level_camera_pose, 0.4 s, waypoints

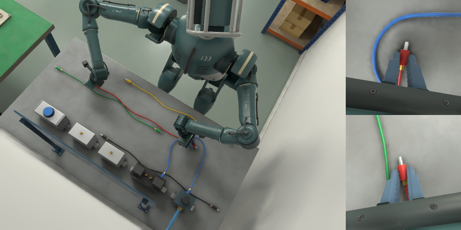R -306 1376 673, -37 90 22, 52 0 85, 14. L 229 1376 347, 36 90 -24, -54 0 -84, 14. Base. Camera 1392, 9 94 34, 100 -9 0
R424844418463590522552500585014 L557844337536590476446500416014 B500500500

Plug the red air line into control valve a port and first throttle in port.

R425840416462590521548500588000 L556840336535590474442499419000
